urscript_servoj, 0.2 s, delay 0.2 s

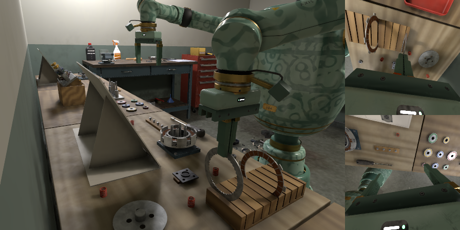R joints 123 58 -112 92 -112 110 -25, 501 -366 262, 0 -1 -100, 36 -93 1, 110. L joints 107 26 -119 61 135 -86 -34, 613 239 143, 1 0 -100, 100 2 1, 1. Torso joints 330. Base. Camera 907 526 342, -49 -82 -31, -86 51 2
servoj([2.1499, 1.0131, -1.9497, 1.6069, -1.9608, 1.9149, -0.4334]) # right
rq_move(0) # right
servoj([1.8696, 0.4519, -2.0776, 1.0713, 2.3598, -1.5067, -0.5878]) # left
rq_move(253) # left
set_torso([0.330])
set_base([0.000, 0.000, 0.0000])

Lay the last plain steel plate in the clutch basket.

servoj([2.1506, 1.0142, -1.9496, 1.6093, -1.9613, 1.9151, -0.4319]) # right
servoj([2.0089, 0.5115, -2.0370, 1.4491, 2.1460, -1.3230, -0.4040]) # left
rq_move(255) # left
